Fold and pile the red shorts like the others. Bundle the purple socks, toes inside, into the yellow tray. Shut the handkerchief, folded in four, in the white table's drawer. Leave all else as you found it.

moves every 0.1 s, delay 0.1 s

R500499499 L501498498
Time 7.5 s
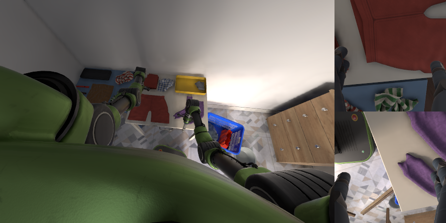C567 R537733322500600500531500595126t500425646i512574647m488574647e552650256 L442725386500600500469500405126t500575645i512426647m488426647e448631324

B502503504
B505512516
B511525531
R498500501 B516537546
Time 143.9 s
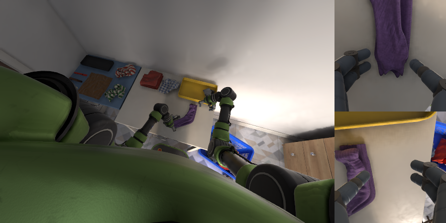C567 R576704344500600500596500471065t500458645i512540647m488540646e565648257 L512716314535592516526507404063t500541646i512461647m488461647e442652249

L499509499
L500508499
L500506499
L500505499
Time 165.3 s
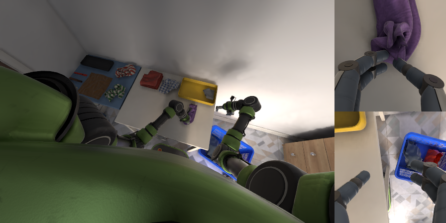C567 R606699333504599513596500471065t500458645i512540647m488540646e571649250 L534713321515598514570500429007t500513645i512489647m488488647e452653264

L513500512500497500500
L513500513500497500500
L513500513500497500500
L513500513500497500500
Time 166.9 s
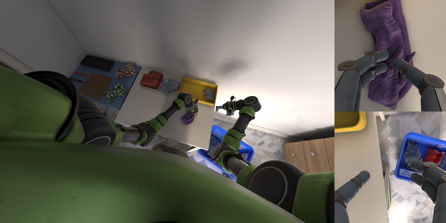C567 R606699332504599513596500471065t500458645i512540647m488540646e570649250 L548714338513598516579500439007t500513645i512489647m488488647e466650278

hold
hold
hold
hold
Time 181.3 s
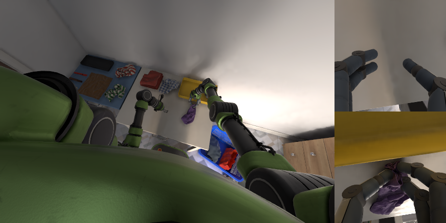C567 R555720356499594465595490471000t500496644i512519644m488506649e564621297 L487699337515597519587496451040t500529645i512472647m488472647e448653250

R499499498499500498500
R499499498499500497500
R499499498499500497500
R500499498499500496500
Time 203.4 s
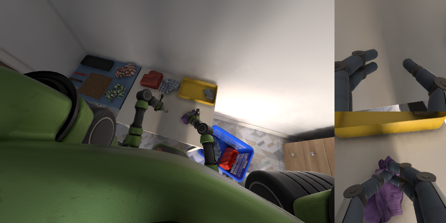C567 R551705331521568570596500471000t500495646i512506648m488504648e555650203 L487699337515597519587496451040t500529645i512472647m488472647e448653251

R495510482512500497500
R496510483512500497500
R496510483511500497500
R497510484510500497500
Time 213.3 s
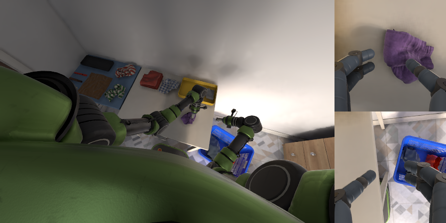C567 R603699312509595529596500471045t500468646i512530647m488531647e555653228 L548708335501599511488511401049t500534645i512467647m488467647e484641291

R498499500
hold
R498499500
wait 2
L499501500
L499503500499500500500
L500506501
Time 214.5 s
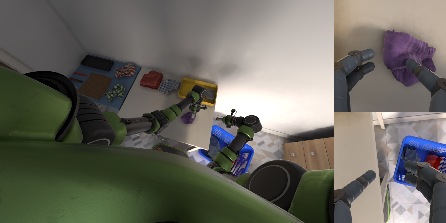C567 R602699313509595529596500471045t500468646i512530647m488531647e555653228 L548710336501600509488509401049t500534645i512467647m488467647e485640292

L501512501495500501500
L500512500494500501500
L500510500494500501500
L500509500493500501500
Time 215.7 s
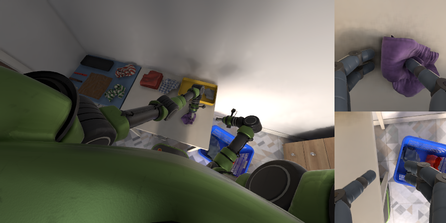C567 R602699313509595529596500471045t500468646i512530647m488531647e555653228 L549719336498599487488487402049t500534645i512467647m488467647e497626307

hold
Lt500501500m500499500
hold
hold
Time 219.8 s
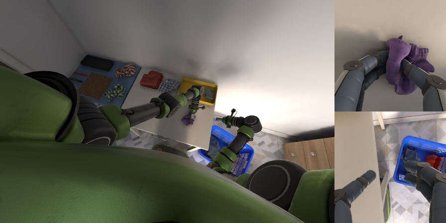C567 R602699313509595529596500471045t500468646i512530647m488531647e555653228 L549719332498598479489479403005t500517645i512495647m488495646e499623309

hold
Lt500470483
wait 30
L498499499502500500500
L497498498504500500500
L497496497507500499500
L497493496509500499500
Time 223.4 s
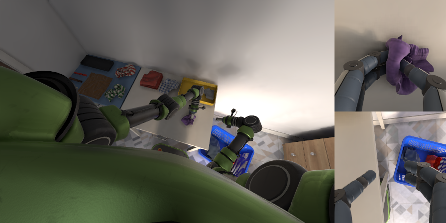C567 R602699313509595529596500471045t500468646i512530647m488531647e555653228 L548719332498598481489481403004t500516645i512495646m488495646e497626307

L497490495512500499500
L497487495515501499500
L497485495516500498500
L497483495516500498500
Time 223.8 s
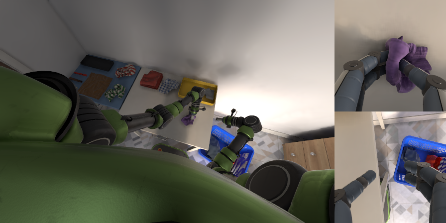C567 R602699313509595529596500471045t500468646i512530647m488531647e555653228 L548716331499600494488494401004t500516645i512495646m488495646e490636298

L497481496515500498500
L497480497515500498500
L497479498515500498500
L497479498514500498500
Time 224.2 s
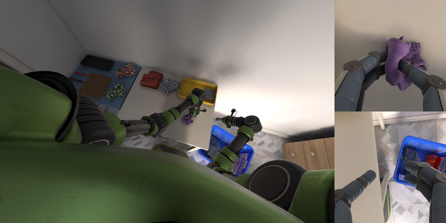C567 R602699313509595529596500471045t500468646i512530647m488531647e555653228 L548710330501599511488511401004t500516644i512494647m488495646e483643289

L497479498514500498500
L497479499514501498500t500471484
L497480500514501498500
L498480502513501497500
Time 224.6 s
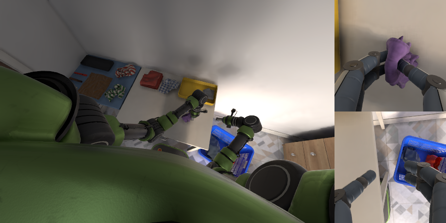C567 R602699313509595529596500471045t500468646i512530647m488531647e555653228 L547704331503596526488526404004t500515644i512494647m488494646e478646282

L498480504513501497500
L498480506513501497500m500523487
L499480508513502497500
L499481509512502497500
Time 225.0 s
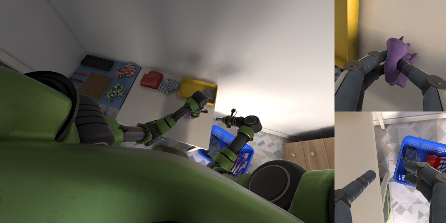C567 R603699313509595529596500471045t500468646i512530647m488531647e555653228 L547697332507592539488540409004t500515644i512494647m488494646e474648278

L499482509511502497500
L499484508510501498500
L499488507508501498500
L499491505506500499500
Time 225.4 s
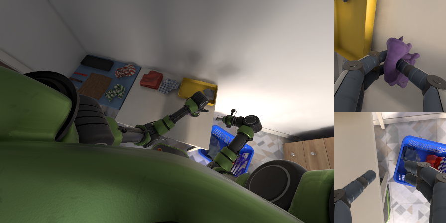C567 R603699313509595529596500471045t500468646i512530647m488531647e555653228 L547692336510586550487551415004t500515644i512494647m488494646e472649276

L499495503504500499500
hold
hold
hold
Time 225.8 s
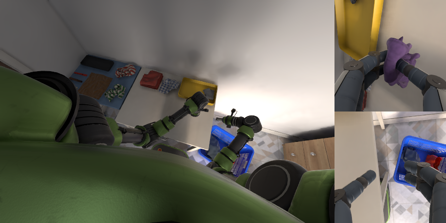C567 R603699313509595529596500471045t500468646i512530647m488531647e555653228 L547690337511584553488555417004t500514644i512494647m488494646e472649276

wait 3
L500498504501501500500
L500496509501503500500
L501495518502504500500
L502494525503506499500
L503493533504507499500
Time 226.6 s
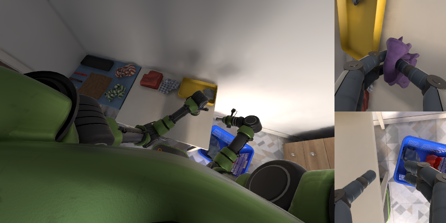C567 R603699313509595529596500471045t500468646i512530647m488531647e555653228 L547690339512583554486555418004t500514644i512494647m488494647e472649277

L504493539505509499500
L504493543506510499500
L504495545506511499500
L504495545506511499500
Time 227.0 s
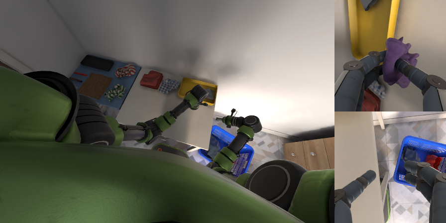C567 R603699313509595529596500471045t500468646i512530647m488531647e555653228 L549688351518581557480559422004t500514644i512493647m488494647e475647281

L504497545506511499500
L504497545506511499500
L504498545506511499500
L504500545506511499500
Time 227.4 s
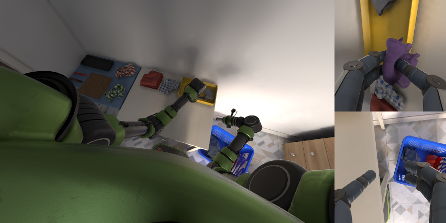C567 R603699313509595529596500471045t500468646i512530647m488531647e555653228 L551687365525577559471564429004t500514644i512493647m488494647e478645287

L504501545506511498500
L503504545506512497500
L502506544505512497500
L502508544505512497500
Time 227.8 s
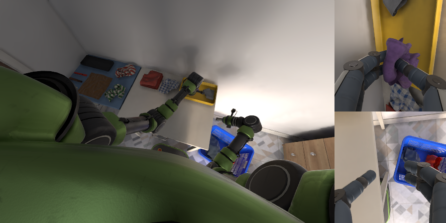C567 R602699313509595529596500471045t500468646i512530647m488531647e555653228 L553687380534573560464569437004t500514643i512493647m488494647e481641295

L504511543505511497500
L505515541505511497500
L506519539505509497500
L507523534504508497500
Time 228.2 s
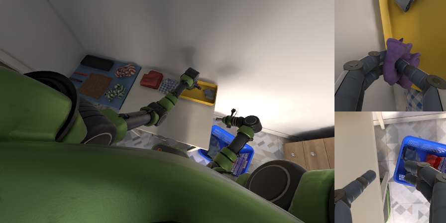C567 R603699313509595529596500471045t500468646i512530647m488531647e555653228 L554691394544568558459573445003t500514643i512493647m488494647e483636303

L507525529
L505523522502504498500
L503518515
L501511508
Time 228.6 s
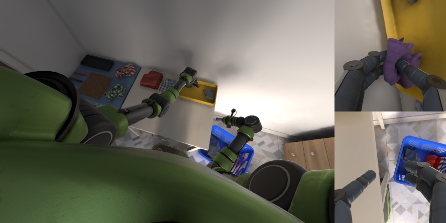C567 R602699312509595529596500471045t500468646i512530647m488531647e555653228 L557698404550565557457576451003t500514643i512493647m488494647e487628313

L500505503
hold
hold
hold
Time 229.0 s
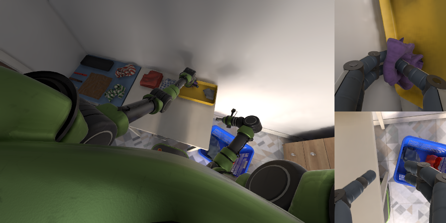C567 R602699312509595529596500471045t500468646i512530647m488531647e555653228 L557702406551564557457576452003t500514643i512493647m488494647e489625316

hold
L499498499500501500500
R499498499e502504502 Le500504500
Re502509502 Le498512498
Re502515503 Le497520496
Re503520503 Le497526495
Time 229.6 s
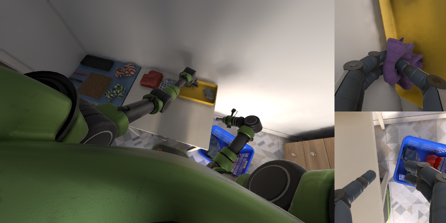C567 R602698312509595529596500471045t500468646i512530647m488531647e555654228 L557701406551564557457576452003t500514643i512493647m488494647e488625316

Re504523504 Le497529495
Re504524505 Le497530496
R499499500e505524505 Le498528497
Re505522505 L499499499e498525498
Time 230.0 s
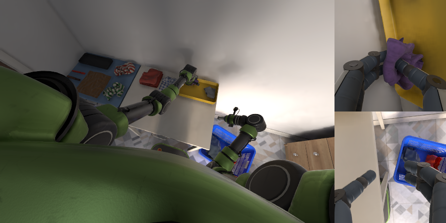C567 R603690317509595529596499471045t500468646i512530647m488531647e557652233 L558693411551565557457576452003t500514643i512493647m488494647e488626318

Re504519505 Le499520499
R499500499
hold
hold
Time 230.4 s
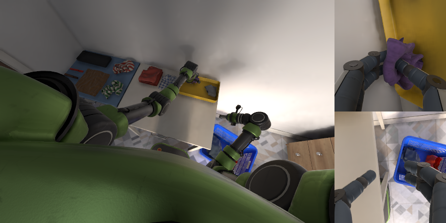C566 R605684314509595529596500471045t500468646i512530647m488531647e559652231 L560687408551565557457576452003t500514643i512493647m488494647e489627314

L499500499
hold
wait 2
L501499501
L503499503
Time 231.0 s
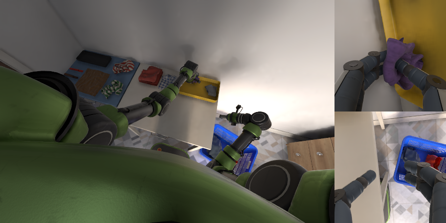C567 R603683313510595529595500470045t500468646i512530647m488531647e556651231 L558685408552565556456576452003t500514643i512493647m488494647e487626315

L505500505
L507500507
L509502509
L510502510501500500500
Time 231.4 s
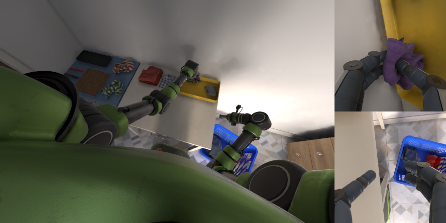C567 R603683313510595529595500470045t500468646i512530647m488531647e557651231 L560686409552565556456576452003t500514643i512493647m488494647e488624316

L509503509e512482515
L507504507
L504506505
L501509502
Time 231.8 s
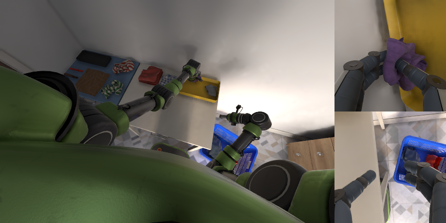C567 R602682313509595529595500470045t500468646i512530647m488531647e556651231 L563687412552564557456577453003t500514643i512493647m488494647e492618321

L500511501
L499513499
L498513498
L497512496
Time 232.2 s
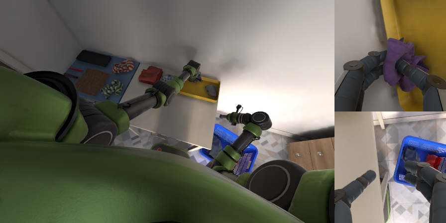C567 R602682313509595529595500470045t500468646i512530647m488531647e557651231 L564689413551564557456577453003t500514643i512493647m488494647e494614323

L495511495
L494510494
L492510491
L491509489
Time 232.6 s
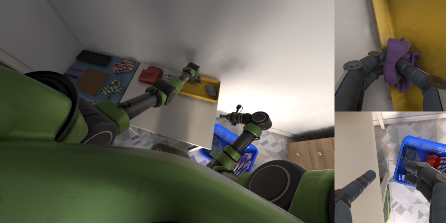C567 R602682313509595529595500470045t500468646i512530647m488531647e556651231 L563694412551564557457577453003t500514643i512493647m488494647e494614323

L489508488
L488507487
L487506486
L487505485
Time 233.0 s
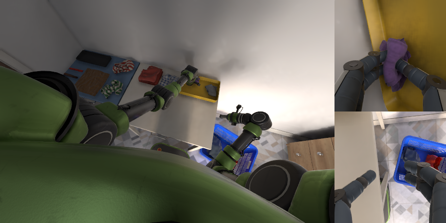C567 R603682313509595529595500470045t500468646i512530647m488531647e557651231 L560697409551564557456577453003t500514643i512493647m488494647e490620319

L487504485
L488503486
L490502489
L493501492
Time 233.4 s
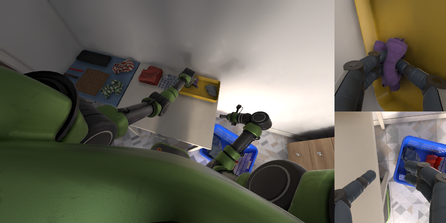C567 R603682313509595529595500470045t500468646i512530647m488531647e557651231 L557698405551564557456577453003t500514643i512493647m488494647e486627314

L495500495
hold
hold
hold
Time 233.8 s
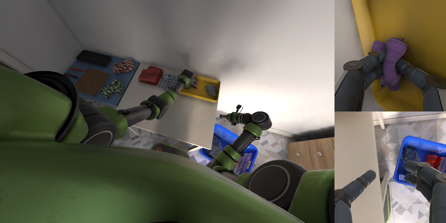C567 R603682313509595529595500470045t500468646i512530647m488531647e557651231 L555699403551564557457577453003t500514643i512493647m488494647e484630311

hold
Lt500476488i500522488m500520489
Lt500489495i500507494m500506495
Lt500505501i500489499m500489500
Lt500511502i500483499m500483500
Lt500513503i500483500m500483500
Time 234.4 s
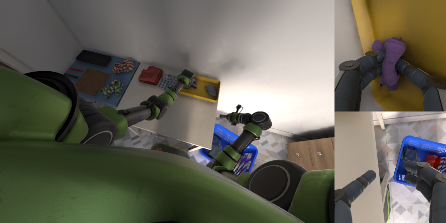C567 R603682313509595529595500470045t500468646i512530647m488531647e557651231 L555699403551564557456577453011t500516643i512488646m488488646e484630311

L500499499
Lt500504501i500496500m500496500
hold
Lt500503500i500502500m500502500
L499500499t500504500m500501500
Li500501500
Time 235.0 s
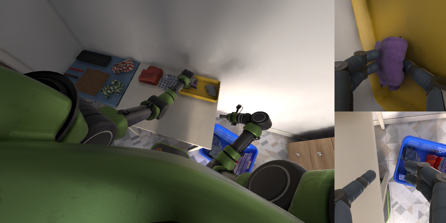C567 R603682313510595529595500470045t500468646i512530647m488531647e557651231 L555699403551564557456577453031t500524645i512476646m488476646e484630311

hold
Lt500504501
Lt500504501
L498500498
L495500495t500505501
L492498492t500505501
L489497488t500505502
L487494486
